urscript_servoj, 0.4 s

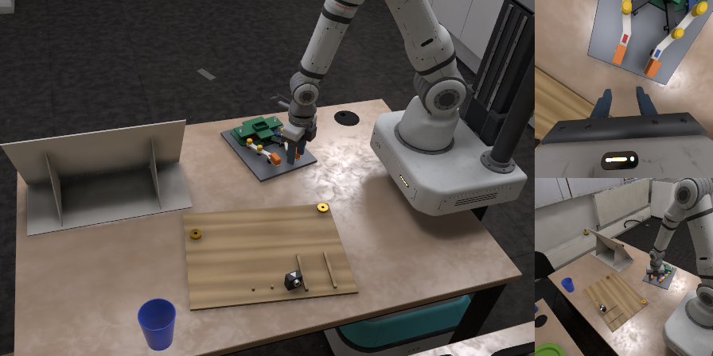R joints 14 28 138 -2 14 -142, 400 -88 89, 0 -1 -100, -77 -64 0, 43. Torso joints 486. Base. Camera 895 994 1076, -27 -69 -67, -95 30 6
servoj([0.2478, 0.4893, 2.4004, -0.0286, 0.2495, -2.4817])
rq_move(155)
set_torso([0.486])
set_base([0.000, 0.000, 0.0000])

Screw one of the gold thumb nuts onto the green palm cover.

servoj([-0.0746, 0.4690, 2.4937, 0.0041, 0.1790, -2.4827])
set_base([0.000, 0.000, -0.0001])
